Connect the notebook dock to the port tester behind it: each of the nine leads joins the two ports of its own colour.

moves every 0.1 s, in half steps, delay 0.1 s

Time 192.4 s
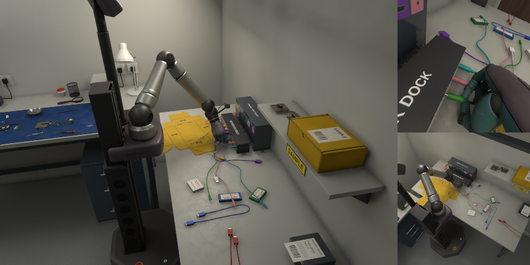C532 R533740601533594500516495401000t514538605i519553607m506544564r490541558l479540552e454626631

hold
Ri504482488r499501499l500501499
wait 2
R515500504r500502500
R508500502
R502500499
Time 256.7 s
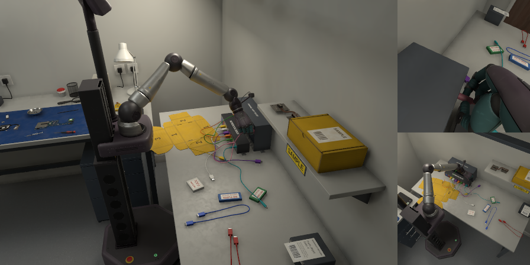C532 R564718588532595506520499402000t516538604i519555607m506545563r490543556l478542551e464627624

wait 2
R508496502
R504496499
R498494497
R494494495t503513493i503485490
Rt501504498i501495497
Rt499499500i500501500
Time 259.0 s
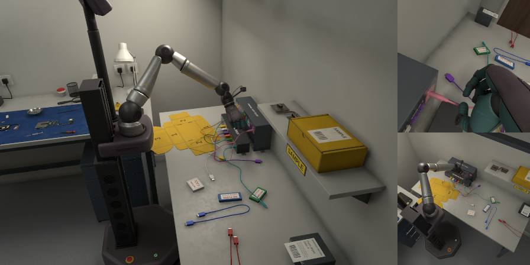C532 R552708586532594506518500402003t517534606i518560608m506544569r490540563l478540555e453615623

R498498497m500500502r500500502l501500502
Rm500500502r500500502
Rm500500502l500500502
Rm500500502l500500502 B501499500
Rm500500502 B503492500
Rm500500502 B508478500
B513463500
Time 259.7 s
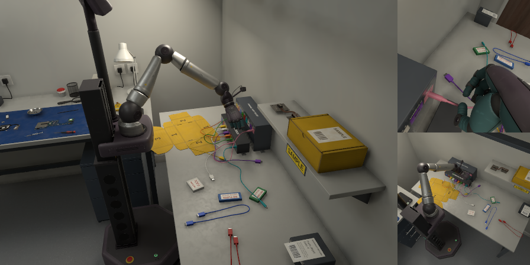C532 R552708585532594505518500402004t518533606i518561608m506544573r490540566l478540559e453615623

Rl500499501 B518451501
B520445501
B520445501
B518451500
B514462500
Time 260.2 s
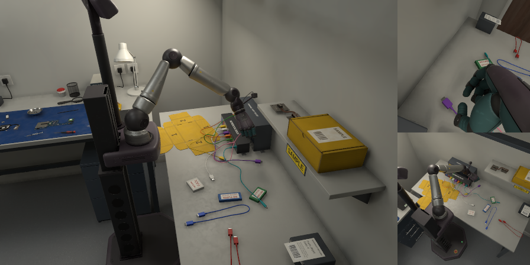C532 R565708563532595506518500402004t518533606i518561608m506544574r490540566l478539560e466615601

B509476500
hold
hold
hold
hold
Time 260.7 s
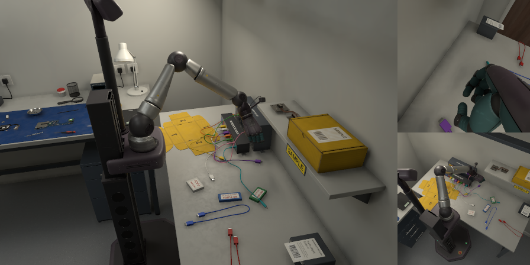C532 R571708553532595506518500402004t518533606i518561608m506544574r490540566l478539560e471615591

hold
hold
hold
hold
R492504491500504500500
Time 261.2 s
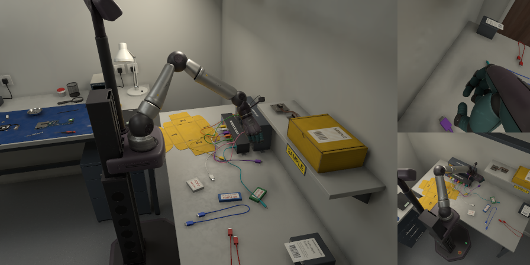C532 R571708553532595506518500402004t518533606i518561608m506544574r490540566l478539560e471615591

R485510481501508502500t500499500i500501500
R470520463499516503500
R457530447501522504500t500498500i500502500
R441542429499530506500
R430552415500536507500t500498500i500502500
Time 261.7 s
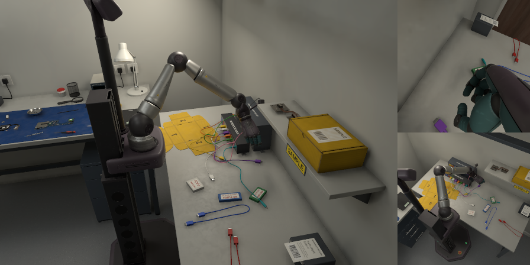C532 R567711549531595504511500401005t518532606i518562608m506544574r490540566l478539560e472616591

R424558404500542510500
R425560401501544509500t500498500i499502500
R433556398501544509500
R444550398502546511500
R462544395502546511500
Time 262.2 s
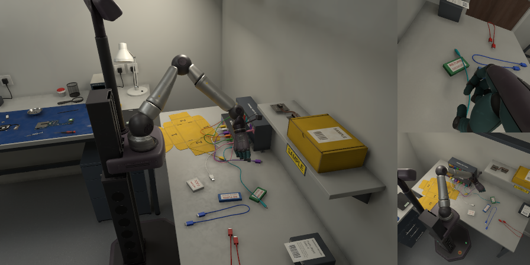C532 R554722532526596496485500401009t518530606i518564608m506544574r490540566l478539560e477620591

R477538392502548511500
R490534390504548509500
R499530389504548509500
R509528389506548508500
R520526394506548508500
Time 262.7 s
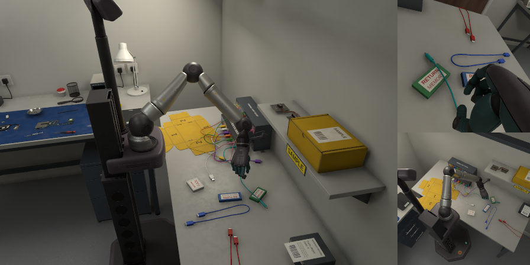C532 R549729511517598491454500411010t518530606i518565608m506544574r490540566l478539560e491627582

R532522398507548507500
R542518406507546507500
R548514414506544505500
R547512427505538504500
R538508445505528504500
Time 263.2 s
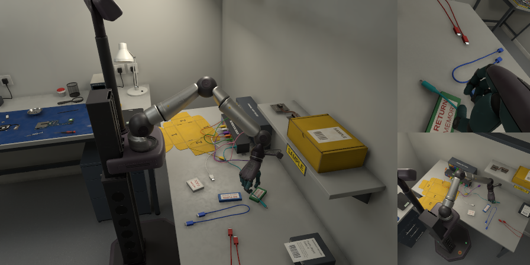C532 R555734491509599491428500430010t518530606i518565608m506544574r490540566l478539560e506639564

R526506463504520502500
R514502478
hold
R501500497
hold
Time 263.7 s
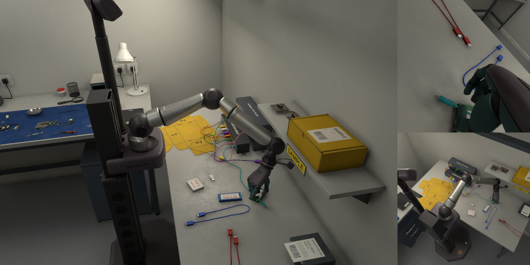C532 R560735484506599492419500441010t518530606i518565608m506544574r490540566l478539560e512647552

hold
hold
hold
R498498501
R499498503
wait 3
R497500499
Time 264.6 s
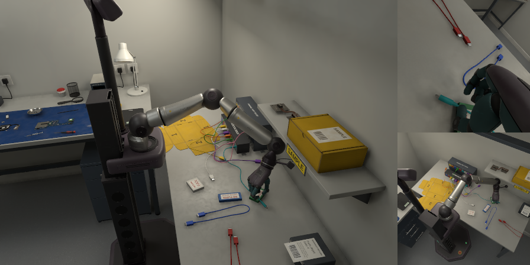C532 R561735484506599492419500441010t518530606i518565608m506544574r490540566l478539560e512647552

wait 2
R501506494
R505514489500498500500
R509526484500496500500
R510536483500494500500
R510538486499494498500
R506534491
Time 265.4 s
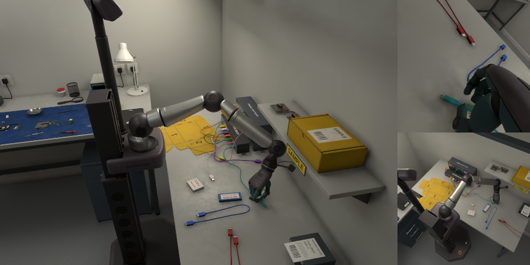C532 R562739482506599492420500440010t518530606i518565608m506544574r490540566l478539560e513650551

R501526494
R499518498
hold
hold
hold
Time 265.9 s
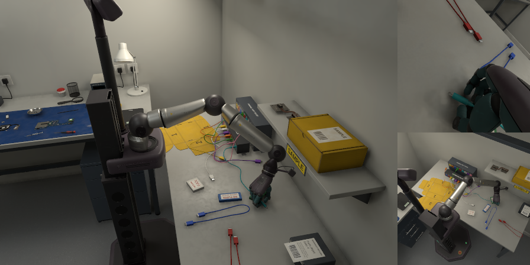C532 R563744481507599491421500438010t518530606i518565608m506544574r490540566l478539560e514654550

Rt500505500i501495500
hold
R499500498i501495500
Ri500495500
Rt500501500i500495500
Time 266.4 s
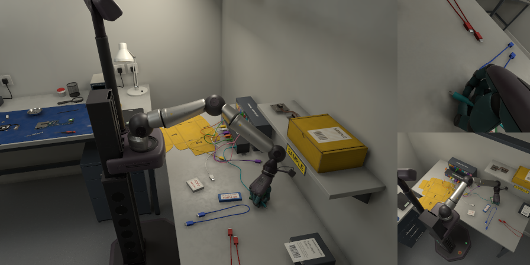C532 R563744481507599491421500438003t518534606i519560608m506544574r490540566l478539560e514654550

Rt500501500i500497500
Rt501503498i501496497m500500499r500500499l501501499
Rt501509495i502491494m500500497r500500497l501500497
R498498501t502513492i503487491l501500497
R498494501i502488493m500500497r500500497l501500497
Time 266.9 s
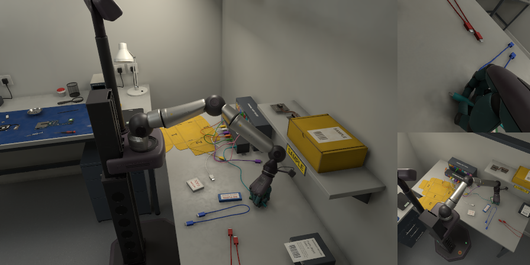C532 R563744481507599491421500438000t518536605i519556607m506544572r490541564l479539558e514654549

R497488499t502514493i503487493m500500497r500500497l501500497
R497480499m500500497
R497476499m500500497r500500497l500500498
R497474499i503487492m500500497l500500498
R498476501m500500497r499500497l500500498
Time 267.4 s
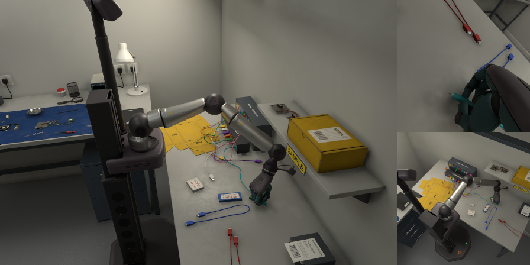C532 R563742481507599491421500438000t518536605i519555607m507544568r491540560l479539554e513653550

hold
Rm500500497r500501498l500501499
hold
R499498498
Rm500501499r499501499l500501499
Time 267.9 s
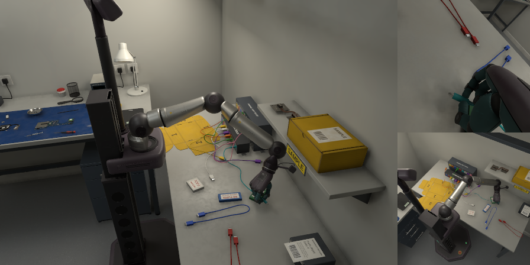C532 R563739481507599491421500438000t518536605i519555607m507544563r490541557l479540552e513651550

hold
R496498501
R490494507500496500500r500502499l500501499
R481488518499494498500
R464478537495488496500
R449468557494482495500
R431458576490476492500
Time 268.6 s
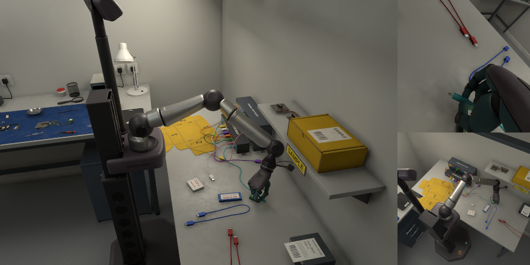C532 R561738483508599491423500436000t518536605i519555607m507545563r490543556l478542551e512648554

R421450593492470491500
R419444604490468490500
R423440611492468491500
R432440617493468493500
R441438618494468495500e382422586
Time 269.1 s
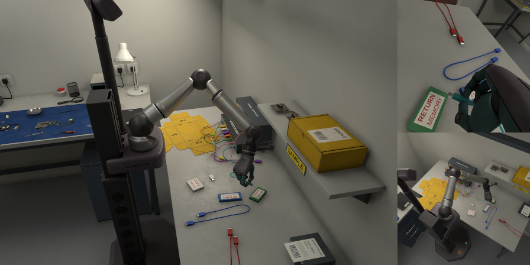C532 R548729501516598487436500423000t518536605i519555607m507545563r490543556l478542551e496630576

R447438621495466493500
R450438622495466493500
R451438623497468492500
R451438623497468492500
R457442624498468494500
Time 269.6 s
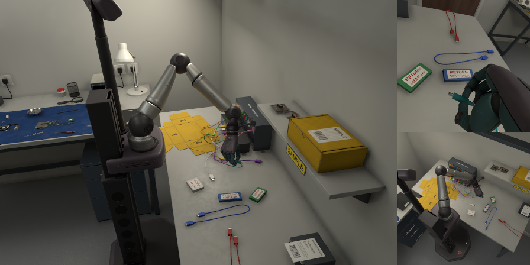C532 R537717525524596488456500410000t518536605i519555607m507545563r490543556l478542551e472616591

R462448625498468494500
R476462628498468494500
R488474632498470494500
R502490634499472496500e443502522
R513502639499472496500e459514526
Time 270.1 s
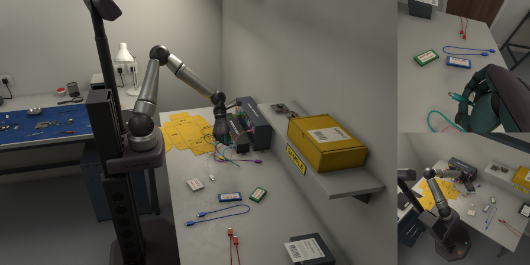C532 R531707550530595493476500403000t518536605i519555607m507545563r490543556l478542551e449609597

R520510639499472496500e473522528
R522514642499472496500
R524514641499472496500
R524514641501472497500
R524512641502472496500
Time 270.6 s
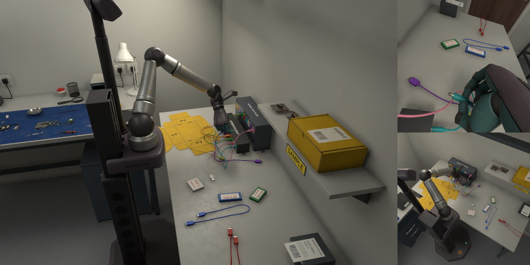C532 R535709578534594497494499400000t518536605i519555607m507545563r490543556l478542551e443613603

R523512639502472496500
R521512629502474496500
R519510613502478496500
R514508585502484496500
R509504559501488497500
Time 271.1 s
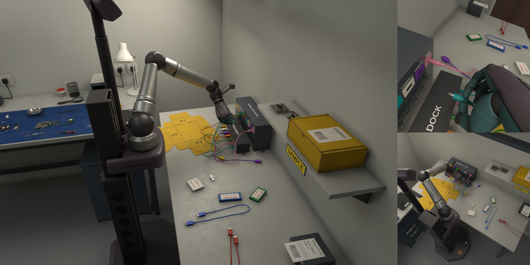C532 R540711605536593504512500401000t518536605i519555607m507545563r490543556l478542551e442620609

R504502534
hold
hold
hold
hold
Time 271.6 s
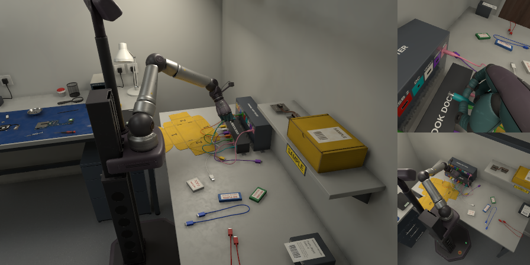C532 R541712613537593506517500402000t518536605i519555607m507545563r490543556l478542551e442623611

hold
hold
R499498496
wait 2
R509502499501500502500
R522506500501500504500
R541516503500498510500
R558522506499498513500
R558524506497498514500
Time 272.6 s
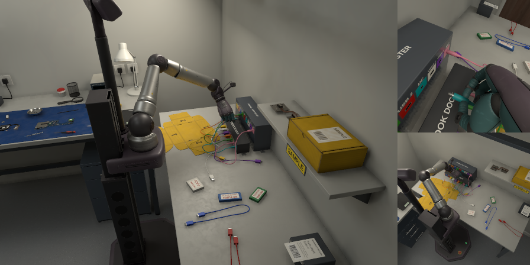C532 R544713613535593506517500402000t518536605i519555607m507545563r490543556l478542551e445624611

R548518506
R528512502499500506500
hold
hold
hold
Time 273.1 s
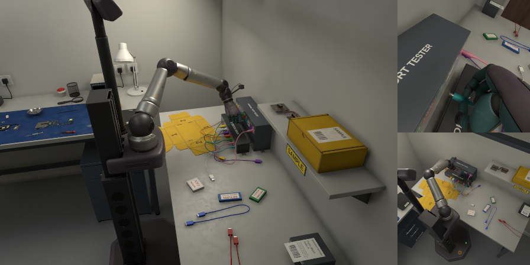C532 R553717615529596505518500402000t518536605i519555607m507545563r490543556l478542551e455629611

hold
R504496499
R510496500
R516496501
R517498500
R516498501
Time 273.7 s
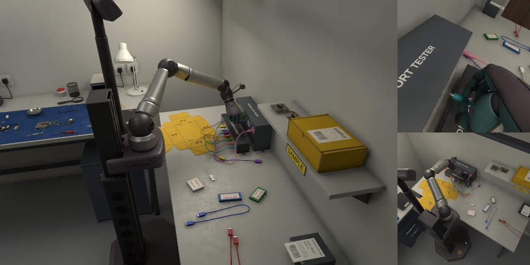C532 R554717615529596505518500402000t518536605i519555607m507545563r490543556l478542551e457630611

R514498500
R512498499
R510498500
hold
R507498500
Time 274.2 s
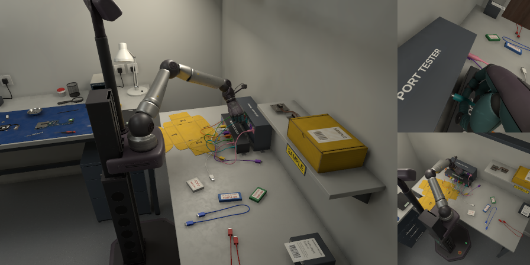C532 R557717615529596505518500402000t517536605i519556607m507545563r490543556l478542551e459631611

hold
R504498499
hold
hold
R506498501t504518490i504482488
R508498502t504519489i504481487
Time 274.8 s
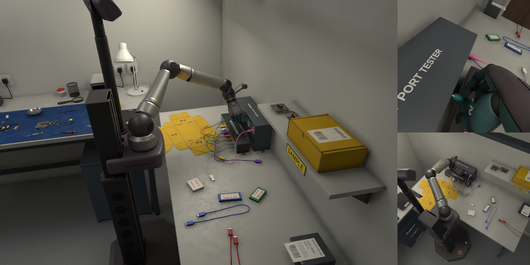C532 R557717615529596505518500402000t517537605i519556607m507545563r490543556l478542551e459632611

R512498504t505520488i505480486
R517498503
R521498505
R522496507
R522498507
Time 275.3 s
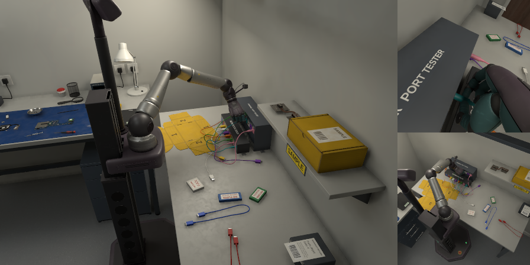C532 R558717616529596505518500402000t517537605i519556607m507545563r490543556l478542551e460632611

R518498505
hold
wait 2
R511500502
R504500499
R499500498
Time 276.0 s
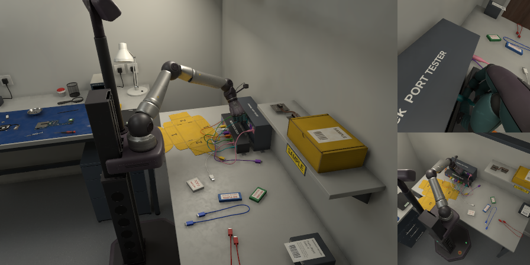C532 R559717616529596505517500402000t516537605i519556607m507545563r490543556l478542551e461633611

R493500497t503515492i503484491
R493500497500498500500t500505497i501494497
R496500498t499499500i500501500
Rt499497500i499503500
Ri500502500
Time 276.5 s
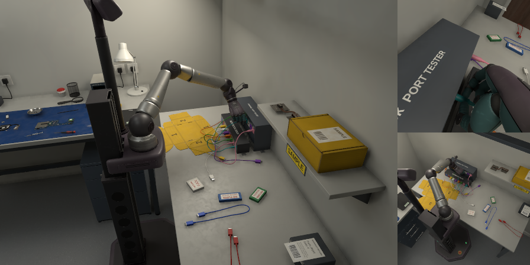C532 R558717616529595505518500402000t516536605i518557608m507545563r490543556l478542551e460632611

hold
R498498497
R496490498
R493482497
R485468496501500497500t500501500
R473460492501500494500t500502500
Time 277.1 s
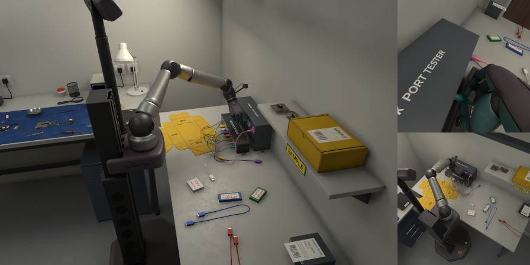C532 R558716616529596505518500402003t515534605i518559608m507545563r490543556l478542551e459632611

R454456490502500492500t501501500i500502500m500499504r500498504l500499503
R438458487502502489500t501500501m500498507
R438466487502502489500t502499501m500498508r500498507l501498506
R449474489502502489500m500500506r500500504l501499503
R467484491m500501504r500500504
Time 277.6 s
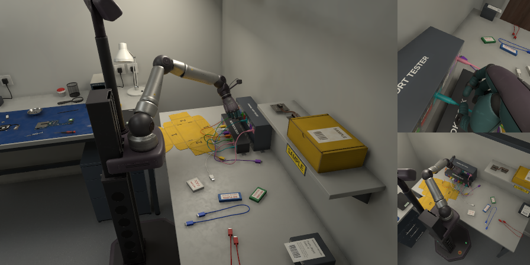C532 R550709615534594506518500402002t517535606i519560608m507543569r490541560l478540554e449624610

Rt500499500m500501503r500500502l500500502
Rr500500502
Rr500500502
Rl500500502
Rr500499501
R500500500
R501500512
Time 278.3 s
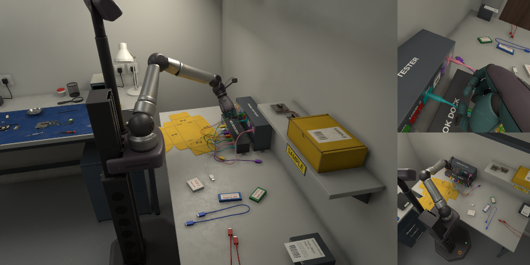C532 R546707614537593507517500402004t517533606i519561608m507544574r490541566l478540559e445622609

R505504528499500503500t500498500i499502500
R507506553
R512510574499500506500t500498500
R514514587500500507500i500501500
R516516586500500507500
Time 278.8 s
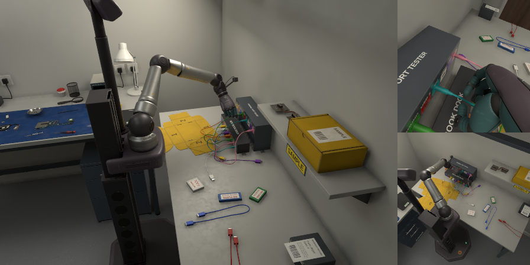C532 R547708621536593506517500402006t517532606i518562608m507544574r490540566l478540559e447625611

R514522566
R511526541
R508530519
R506530505
R506528501
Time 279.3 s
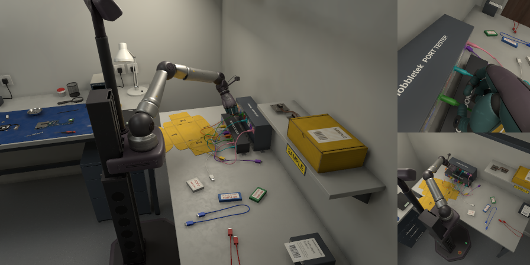C532 R550712633533594506517500401007t517531606i518563608m507544574r490540566l478540559e454635615

R503522501
hold
hold
hold
Rt500505500i500495500
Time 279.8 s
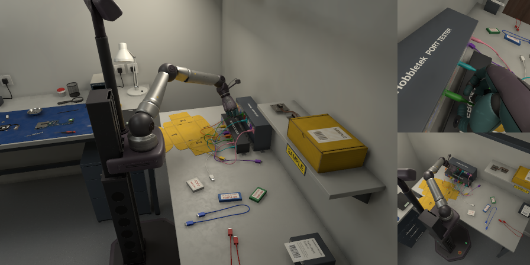C532 R551717634533594506517500401007t517531606i518563608m507544574r490540566l478540559e455637615

hold
Ri500495500
Ri501495500
Ri501495500
Rt500501500i501495500
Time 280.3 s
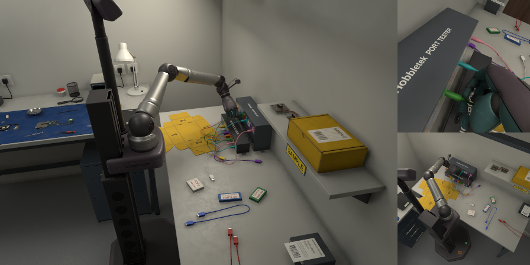C532 R551717634533594506517500402000t517536606i519556608m507544574r490540566l478540559e455637615

Rt500498500i500499499
Rt501505496i501494495m500500499r500500499l501500499
Rt502514492i503486491m500500497r500500497l501500497
Rt503519489i504482488
Rm500500497r500500497
